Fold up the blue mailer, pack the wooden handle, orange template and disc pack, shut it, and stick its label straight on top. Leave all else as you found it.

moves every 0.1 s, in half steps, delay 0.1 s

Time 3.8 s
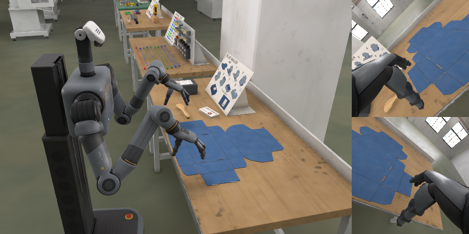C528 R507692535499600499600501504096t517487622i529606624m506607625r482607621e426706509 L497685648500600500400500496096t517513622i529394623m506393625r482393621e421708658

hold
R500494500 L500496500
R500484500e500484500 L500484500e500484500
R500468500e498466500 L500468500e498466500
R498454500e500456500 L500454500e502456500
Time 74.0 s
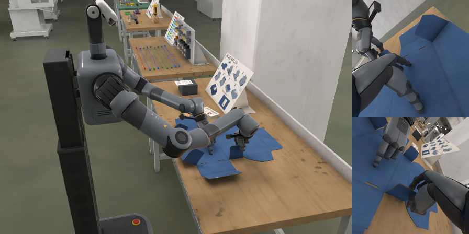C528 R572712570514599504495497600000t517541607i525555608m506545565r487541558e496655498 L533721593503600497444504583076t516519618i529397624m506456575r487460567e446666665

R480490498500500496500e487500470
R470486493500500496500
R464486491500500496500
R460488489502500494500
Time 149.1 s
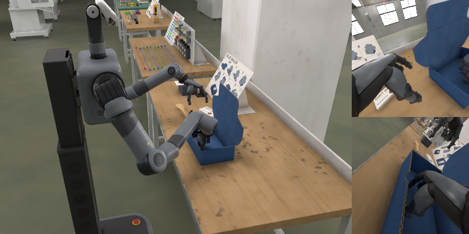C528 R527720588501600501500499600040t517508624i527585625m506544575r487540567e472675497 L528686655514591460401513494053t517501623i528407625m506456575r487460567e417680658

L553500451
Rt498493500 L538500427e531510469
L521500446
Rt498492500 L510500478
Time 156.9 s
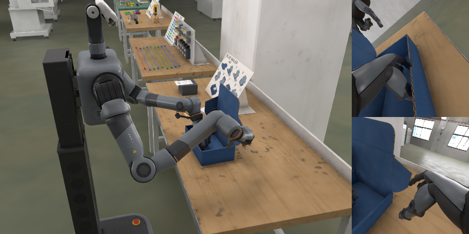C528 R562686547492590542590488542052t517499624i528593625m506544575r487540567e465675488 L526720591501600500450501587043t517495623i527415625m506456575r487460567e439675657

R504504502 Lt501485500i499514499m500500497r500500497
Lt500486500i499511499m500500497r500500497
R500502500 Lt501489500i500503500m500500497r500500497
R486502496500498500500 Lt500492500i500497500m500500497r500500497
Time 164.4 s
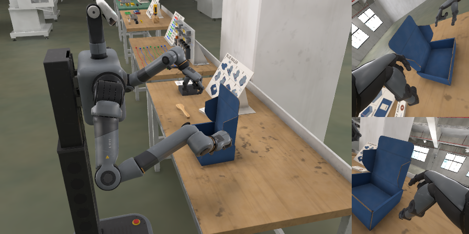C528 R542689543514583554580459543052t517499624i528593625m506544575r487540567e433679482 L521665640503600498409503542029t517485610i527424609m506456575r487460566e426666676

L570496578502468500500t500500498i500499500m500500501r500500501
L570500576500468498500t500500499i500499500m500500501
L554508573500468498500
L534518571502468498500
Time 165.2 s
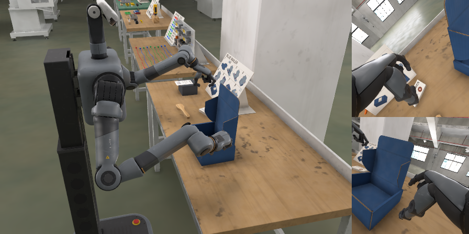C528 R542689543514583554580459543052t517499624i528593625m506544575r487540567e433679482 L535672672503600499400503496028t517484608i527423609m506456575r487460567e431663677

L437560561502468500500
L437558561500468500500
L437560561500468500500
L437562559500468500500
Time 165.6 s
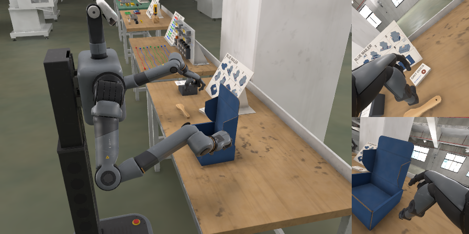C528 R542689543514583554580459543052t517499624i528593625m506544575r487540567e433679482 L522685686503600500404503471028t517484608i527423609m506456575r487460567e415668675

L443566553500468500500
L453570545502472500500
L465580535502482500500
L477582523
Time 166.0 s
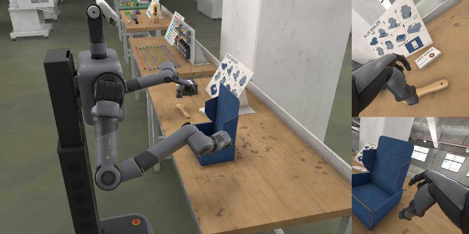C528 R542689543514583554580459543052t517499624i528593625m506544575r487540567e433679482 L510700697503600501413503451028t517484608i527423609m506456575r487460567e402672670

L488554512
L496518504
hold
hold
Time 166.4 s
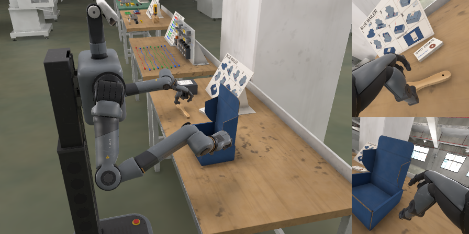C528 R542689543514583553580459543052t517499624i528593625m506544575r487540567e433679482 L507709699503600501413503450028t517484608i527423609m506456575r487460567e398674667

hold
hold
L500530502
L498558502500502500500
L496562502
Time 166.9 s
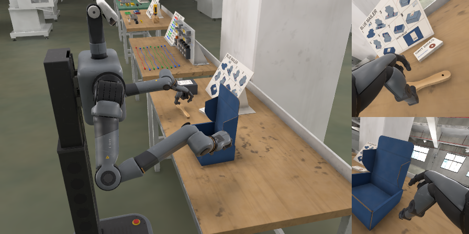C528 R542689543514583554580459543052t517499624i528593625m506544575r487540567e433679482 L508712699503600501413503450028t517484608i527423609m506456575r487460567e398674666

L498552504
L500542502
L500530500
L500514500
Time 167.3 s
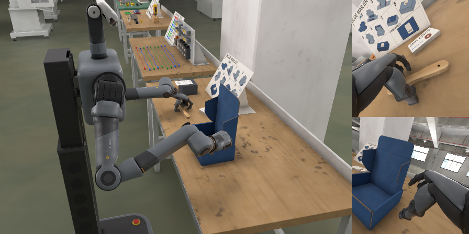C528 R542689543514583553580459543052t517499624i528593625m506544575r487540567e433679482 L507723699502600501413503451028t517484608i527423609m506456575r487460567e398676664

hold
L500504500
hold
Lt500497500i500503500
Lt500495500i499505500
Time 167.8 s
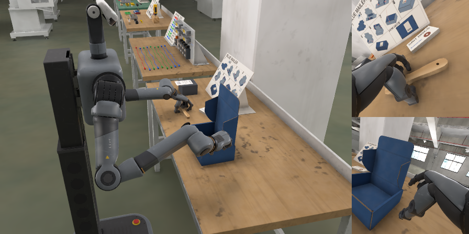C528 R542689543514583554580459543052t517499624i528593625m506544575r487540567e433679482 L507725699502600501413503451028t517484607i527423609m506456575r487460567e398676663

hold
Lt500496500i499505500
Li499505500
Lt500497501i499505500
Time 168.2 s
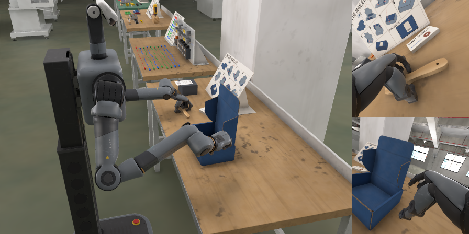C528 R542689543514583554580459543052t517499624i528593625m506544575r487540567e433679482 L507725699502600501413503451021t517480607i526429609m506456575r487460567e398676663

Lt500497501i499505500
Lt500497501i499505500
Lt500496500i499505500
Lt500496500i499505500
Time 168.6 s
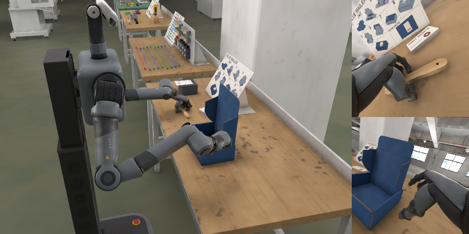C528 R542689543514583554580459543052t517499624i528593625m506544575r487540567e433679482 L507725699502600501413503451015t517477608i526436609m506456575r487460567e398676663

Lt500496500i499505500
Lt500496500i499505500
Lt500499500i500501499
Lt501497499i500504498m500500499r500500499
Lt501493497i499507495m500500497r500500497
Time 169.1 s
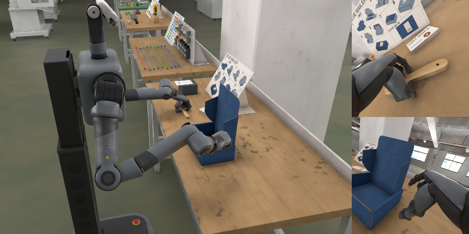C528 R542689543514583554580459543052t517499624i528593625m506544575r487540567e433679482 L507725699503600501413503451009t517474607i525440609m506456575r487460567e398676663

Lt501490497i499511494
Lm500500497r500500497
Lt502490496i499513493m500500497r500500497
Lm500500497r500500497
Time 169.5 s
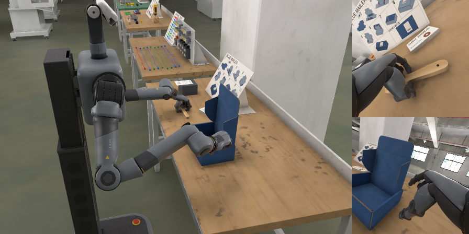C528 R542689543514583554580459543052t517499624i528593625m506544575r487540567e433679482 L507725699503600501413503451008t516472607i525439610m506456572r487460564e398676663

Lm500500497r500500497
hold
L500502502m500500497r500500497
L500492502
L500476502
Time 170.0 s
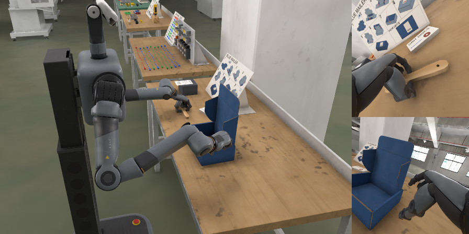C528 R542689543514583554580459543052t517499624i528593625m506544575r487540567e433679482 L507725699503600501413503451008t516472607i525439610m506456568r487460560e398676663

L500454500t502494498i499510495m500500497r500499498
L498438500t502497499i499507497
L498424498r500499499
L500414500t502497498m500499499r500498499
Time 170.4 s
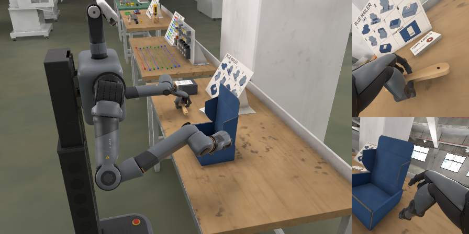C528 R542689543514583554580459543052t517499624i528593625m506544575r487540567e433679482 L507716699503600501413503451008t516472608i525440610m506456565r487459557e397675665

L500406500i499507496
L500402500t501495497i499508495
L500402500t501494497i499509494
L500402500500502502500t502493497i499510494
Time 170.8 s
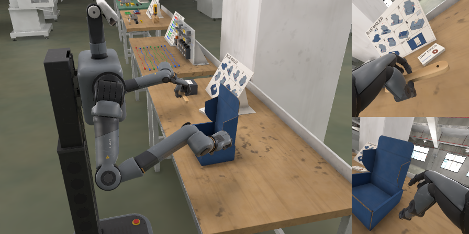C528 R542689543514583554580459543052t517499624i528593625m506544575r487540567e433679482 L507696699503600501413503451008t517472608i525440610m506455564r486457556e399672670

L500396500t502492496i499511493
L500394500t503491496i499512493
L498394500
L498392500
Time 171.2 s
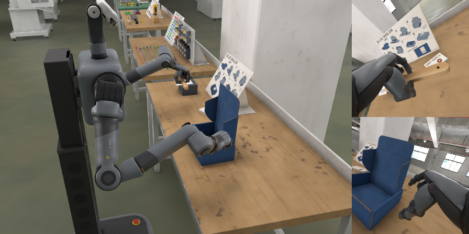C528 R542689543514583554580459543052t517499624i528593625m506544575r487540567e433679482 L507674699503600501413503452008t516472608i525440610m506455564r486457556e404667677

L500392500
L500394500
L500396500
L500394500e535436541
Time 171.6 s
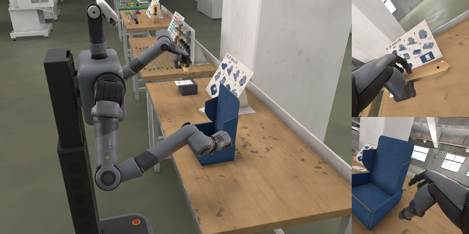C528 R542689543514583553580459543052t517499624i528593625m506544575r487540567e433679482 L507650699503600501413503452008t516472608i525440610m506455564r486457556e414660683

L500398496e511410552
L502408486500502500500e495400550
L505426468e493406538
R500500500 L509442450500500500500e489412530
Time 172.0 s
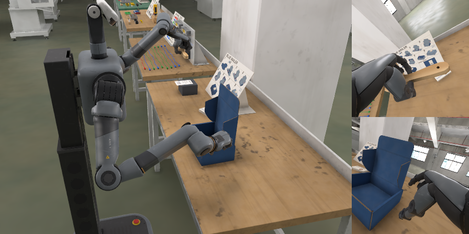C528 R542689543514583554580459543052t517499624i528593625m506544575r487540567e433679482 L507629698502600501412503452008t516472608i525440610m506455564r486457556e418642693

L514466430e494420520
L516482412e496426514
L516494400e508436508
L516500404e528460503
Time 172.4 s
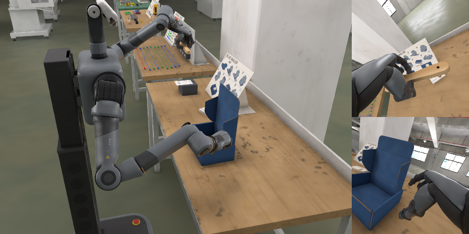C528 R542689543514583553580459543052t517499624i528593625m506544575r487540567e433679482 L510620684502600502412503452008t516472608i525440610m506455564r486457556e417624698

L511500438e528482499
L506500478
hold
L498502502
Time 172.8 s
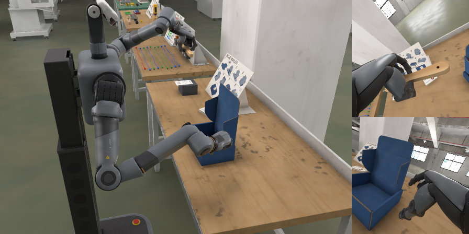C528 R542689543514583554580459543052t517499624i528593625m506544575r487540567e433678482 L513619670503600502412503452008t516472608i525440610m506455564r486457556e421618698

hold
hold
hold
L500498498
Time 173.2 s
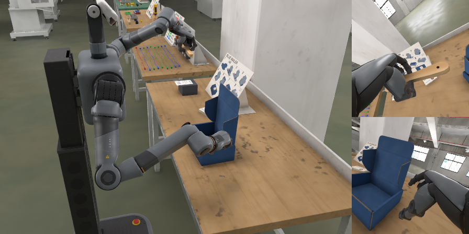C528 R542689543514583553580459543052t517499624i528593625m506544575r487540567e433678482 L512620670503600501412503452008t516472608i525440610m506455564r486457556e421618698

hold
hold
hold
L509498454
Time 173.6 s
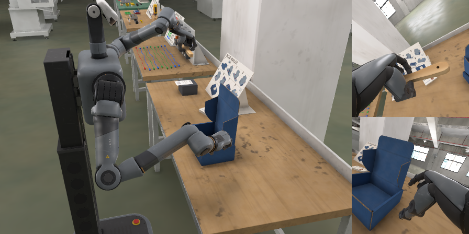C528 R542689543514583553580459543052t517499624i528593625m506544575r487540567e433678482 L512620670503600501412503452008t516472608i525440610m506455564r486457556e421618698

L518500410e556468493
L520500392500502500500e568466490
Re500502502 L518498392e572468482
L518498394e573460478
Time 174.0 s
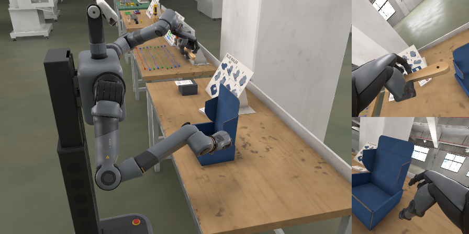C528 R542689543514583553580459543052t517499624i528593625m506544575r487540567e433679482 L515620655503600501412503452008t516472608i525440610m506455564r486457556e431614697

L518500396e571448472
L518500398e569446466
L518500396e569444458
L518500394e565440451
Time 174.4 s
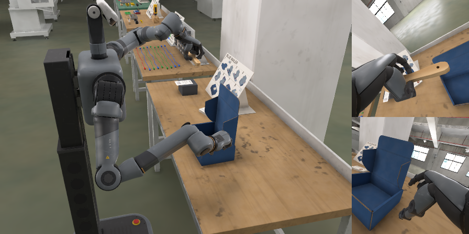C528 R542689543514583553580459543052t517499624i528593625m506544575r487540567e433679482 L520619632503600501412503453008t516472608i525440610m506455564r486457556e447603690

L518500394e561432441
L518502400e555438437
L518506406e555460435
L514522418e549480441
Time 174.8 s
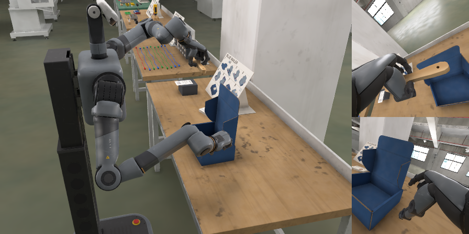C528 R542689543514583553580459543052t517499624i528593625m506544575r487540567e433679482 L524620609502600501412503453008t516472608i525440610m506455564r486457556e461590678

L511540434500502500500e535484453
L507558456e525500471
L503576474e520522484
L500592488e516538498
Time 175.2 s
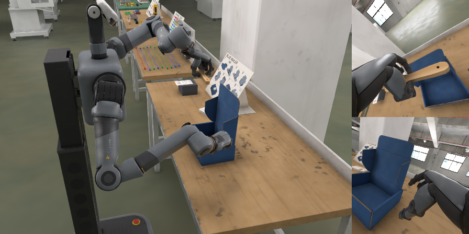C528 R542689543514583554580459543052t517499624i528593625m506544575r487540567e433679482 L527628594502600502412503453008t516472608i525440610m506455564r486457556e470587667

L500602498t503494497i499509495e514546502
L500606500t503497498i499507496e512548504
L500606500t503496498e510546504
L498606500t502495497i499508495
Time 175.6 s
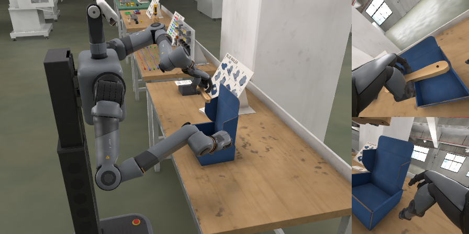C528 R542689543514583553580459543052t517499624i528593625m506544575r487540567e433679482 L527650592502600502412503453008t517472608i525440610m506455564r486457556e473596666

L498606500t502494497i499509495
L498606500t502492496i499510494
L500606500t502491496i499511494
L500606500498502498500t502490495i499512493
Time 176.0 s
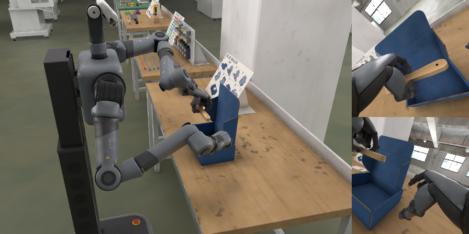C528 R542689543514583553580459543052t517499624i528593625m506544575r487540567e433679482 L527673592502600502411503454008t518472608i525440610m506455564r486457556e476608665

L498598500
L498558500
L498520500
L500500500
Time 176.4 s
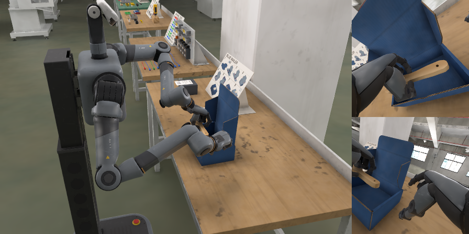C528 R542689543514583553580459543052t517499624i528593625m506544575r487540567e433679482 L527693592503600501411503454008t517472608i525440610m506455564r486457556e477619664

Lt502494497i499509495
Lt502497498i499507496
hold
L500498502
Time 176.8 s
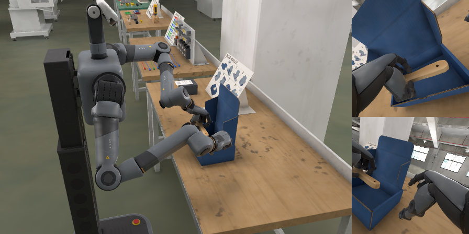C528 R542689543514583554580459543052t517499624i528593625m506544575r487540567e433679482 L527693592503600501411503454008t517472608i525440610m506455564r486457556e477619664

hold
L500500502
hold
hold
hold
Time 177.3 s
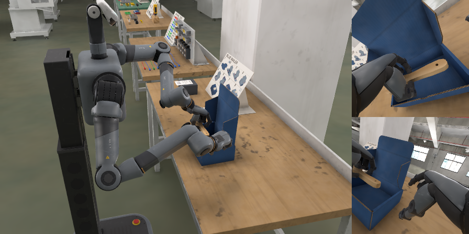C528 R542689543514583554580459543052t517499624i528593625m506544575r487540567e433679482 L527693592503600501411503454008t518472608i525440610m506455564r486457556e476619664

L530528507
L558558513
L560576515e506530480
L548582513t501495497i499508495e507534476
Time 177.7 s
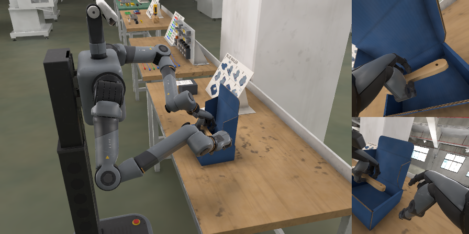C528 R542689543514583553580459543052t517499624i528593625m506544575r487540567e433679482 L535701594503600501411503454008t518472608i525440610m506455564r486457556e477622662

L534584509t501494497i499509495e503542476
L520578504t501493496i499510494e501544476
L510564502t502492496i499511494
L506546500t502490495i499512493
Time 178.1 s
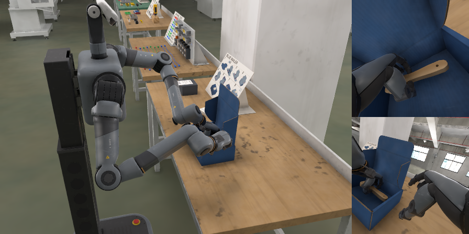C528 R542689543514583553580459543052t517499624i528593625m506544575r487540567e433679482 L541719596502600501411503454008t517472608i525440610m506455564r486457556e478630657

L502526500
Lt502492496i499511494
Lt503491496i499512494
Lt503492496i499511494
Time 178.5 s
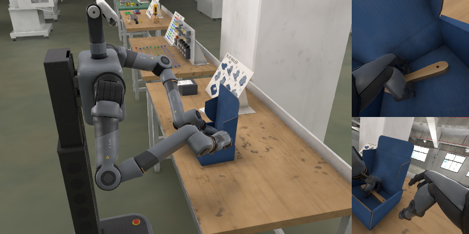C528 R542689543514583554580459543052t517499624i528593625m506544575r487540567e433679482 L542723596503600501411503454008t516472608i525440610m506455564r486457556e478634655

Lt502495498i499507497
Lt501498499i500502499
Lt500501500i500499500
Lt500502500
Lt500503500i500498500
Lt500503500i500497500
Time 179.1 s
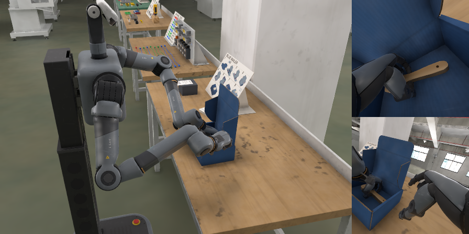C528 R542689543514583554580459543052t517499624i528593625m506544575r487540567e433679482 L542723596503600501411503454009t517472608i525439610m506455564r486457556e477634655

Lt500505501i501495500
Lt500505500
Li500497500
Lt500503500i500499500
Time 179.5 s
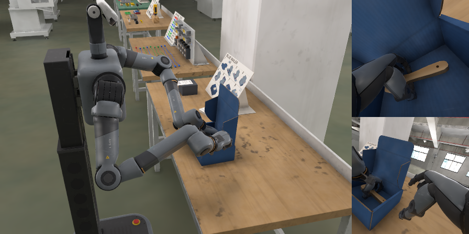C528 R542689543514583554580459543052t517499624i528593625m506544575r487540567e433679482 L542723596503600501411503454015t517477608i526434610m506455564r486457556e477634655

hold
Lt501497501m500501511r500503511
Lt501498500i500502499r500503510
Lt501495499i500505498m500501506r500501506
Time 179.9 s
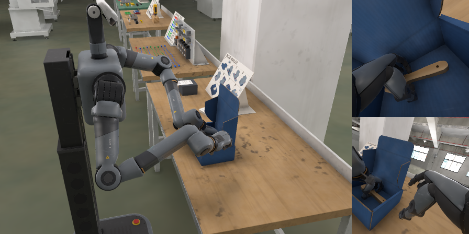C528 R542689543514583554580459543052t517499624i528593625m506544575r487540567e433679482 L542723596503600501411503454016t517478608i526434609m506456569r487459561e477634655

Lt500497500i500499500m500500503r500500503
hold
hold
hold
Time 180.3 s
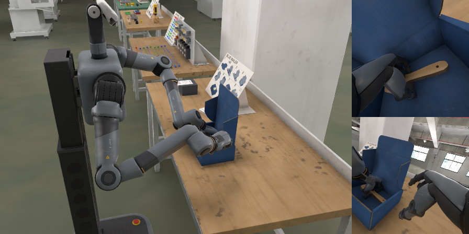C528 R542689543514583554580459543052t517499624i528593625m506544575r487540567e433679482 L542723596503600501411503454013t517474607i526434609m506457574r487460567e477634655

L498474500
L492444498e504466516
L484422498e504452522
L474416493500500502500t500503500i500497500
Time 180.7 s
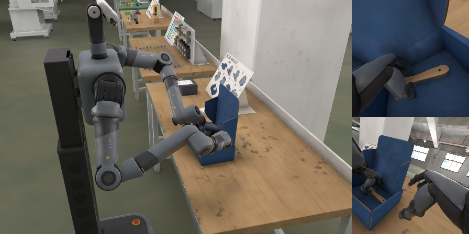C528 R542689543514583554580459543052t517499624i528593625m506544575r487540567e433679482 L541715596503600501411503454013t517474608i526433609m506456575r487460567e478631657

L462416489t500509500i501491500
L450416487t500510501i501491500
L440422485t500507500e496460518
L438430485e498462512
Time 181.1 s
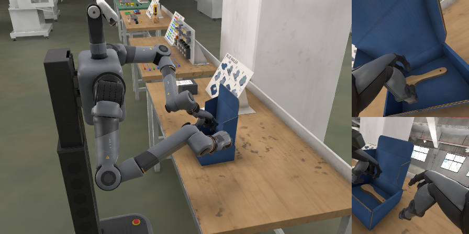C528 R542689543514583554580459543052t517499624i528593625m506544575r487540567e433679482 L532697594503600501411503454026t517483608i527425609m506456575r487460567e477622663

L460458489
L486486496
hold
hold
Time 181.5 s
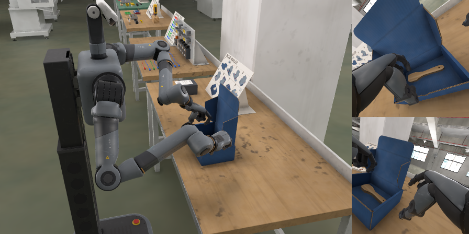C528 R542689543514583554580459543052t517499624i528593625m506544575r487540567e433679482 L525689592503600501411503454028t517484608i527424609m506456575r487460567e476617664

hold
hold
hold
L498500500
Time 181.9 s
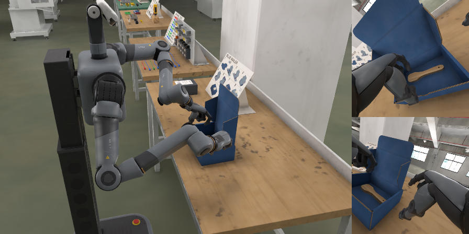C528 R542689543514583554580459543052t517499624i528593625m506544575r487540567e433679482 L525690592502600501411503454028t517484608i527424609m506456575r487460567e476617664

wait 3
B500500497
B500500491
B500500483
L500500498 B500500476
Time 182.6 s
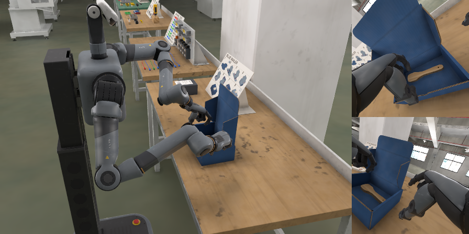C528 R542689542514583553581459543052t517499624i528593625m506544575r487540567e433679482 L525690591502600501411502455028t517484608i527424609m506456575r487460567e477617664

L500500496 B500500470
R498500498 B500500464
B500500459
B500500453
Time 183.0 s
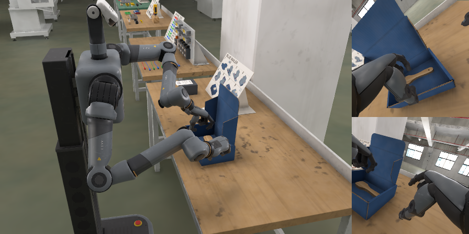C528 R539689530519583552584459535052t517499624i528593625m506544575r487540567e425679480 L526690580502600501407502463028t517484608i527424609m506456575r487460567e485617657

R500500498 B500500448
B500500442
B500500438
B500500434
